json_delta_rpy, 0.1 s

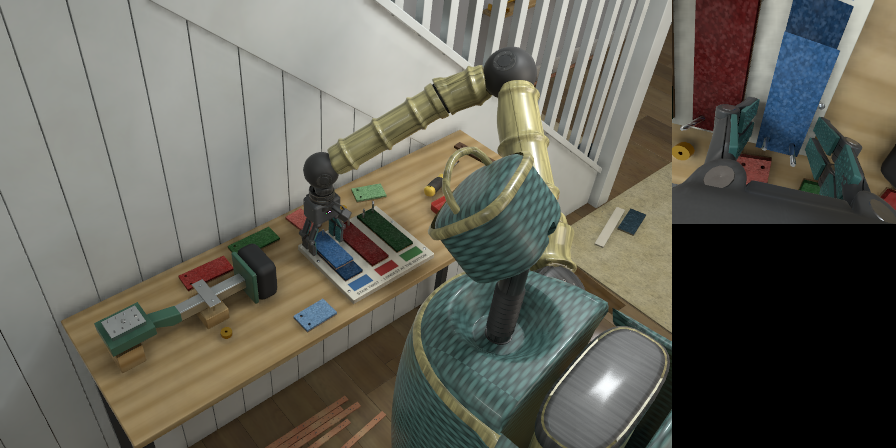R 679 -231 43, -1 0 -100, 17 99 0, 72. Camera -238 686 1289, 51 -53 -68, -72 -69 1

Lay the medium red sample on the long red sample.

{"arm": {"position": {"x": 0.1, "y": 0.0, "z": 6.0}}}
